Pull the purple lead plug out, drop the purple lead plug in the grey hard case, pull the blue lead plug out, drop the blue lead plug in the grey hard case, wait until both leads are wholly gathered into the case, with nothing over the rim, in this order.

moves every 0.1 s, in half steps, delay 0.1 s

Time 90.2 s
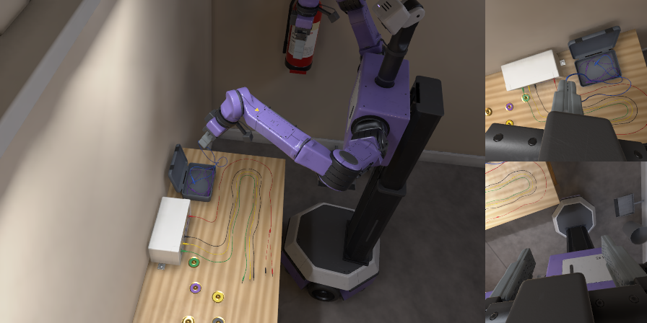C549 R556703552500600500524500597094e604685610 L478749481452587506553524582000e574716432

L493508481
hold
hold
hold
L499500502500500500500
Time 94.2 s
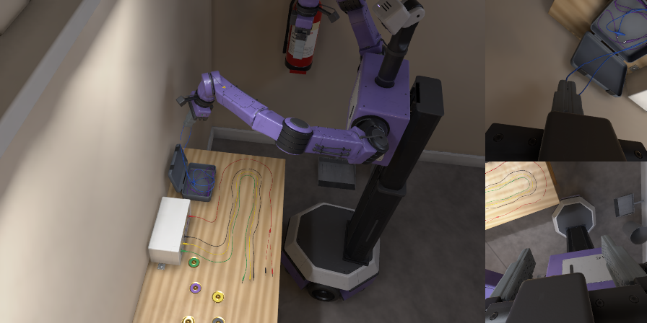C549 R556703552500600500524500597094e604685610 L462773529458591504528517405000e547722469

L551560548475556509500
L578556541473558509500e505506474
L595550533475556509500
L578534520482540505500
L543518508
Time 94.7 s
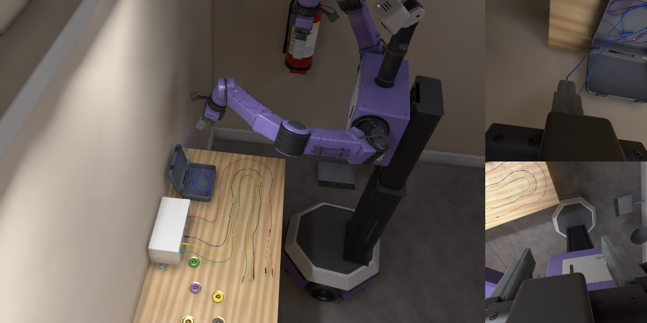C549 R556704552500600500524500597094e604685610 L474786538454589504487498401000e547724468

L514506502
hold
hold
hold
hold
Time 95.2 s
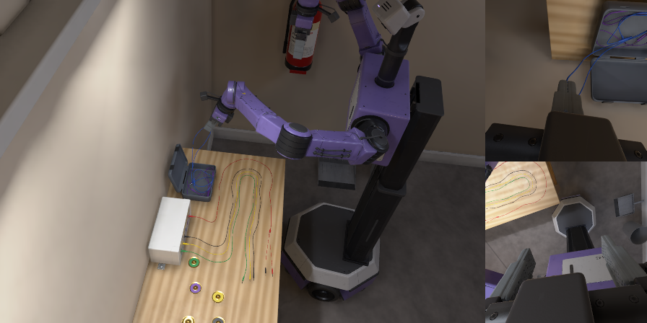C549 R556704552500600500524500597094e604685610 L479788539454589505478494403000e547724466

L522514502488520499500
L543532502478540498500
L552550492474544495500
L546558476481536493500e502524471
L534566453488522490500
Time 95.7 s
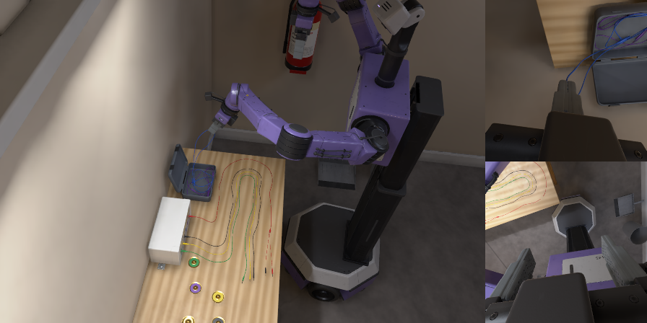C549 R556703552500600500524500597094e604685610 L485792539455589504462485409000e548724465

L523572434495512488500
L509572417497504489500
L500572404499500487500
L489568397499496487500e520540443
L483564391501494488500
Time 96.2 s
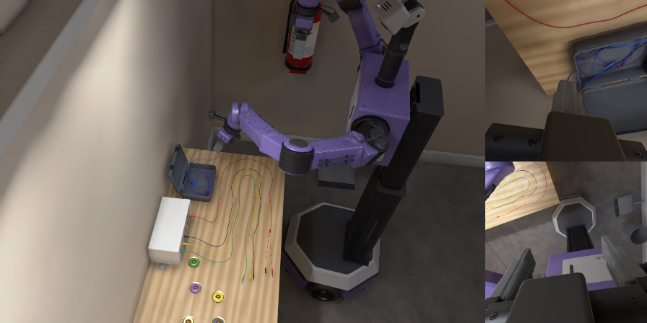C549 R556703552500600500524500597094e604685610 L489807526462593504452484414000e550731455

L472556391501490488500
L468548391503490488500
L465538401501490488500
L470534413501492488500
L473532432499496487500e502526492
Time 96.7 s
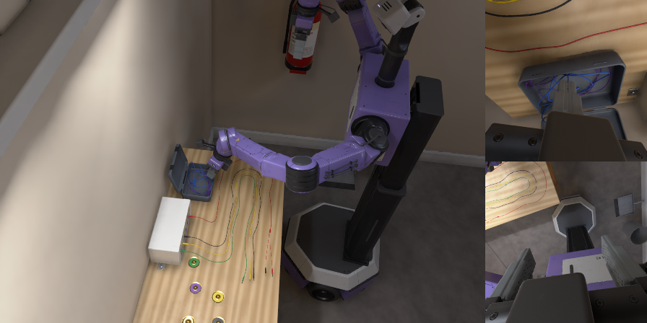C549 R556703552500600500524500597094e604685610 L483819503471596503456489411000e554737445

L482536447499502489500e499526498
L487536465498504491500
L491534479498506493500
L496522491
hold
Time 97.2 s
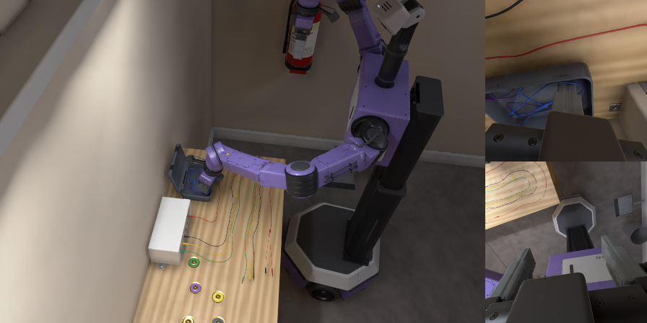C549 R556703552500600500524500597094e605685610 L479826492479598502455492411000e554742445

hold
hold
hold
hold
hold
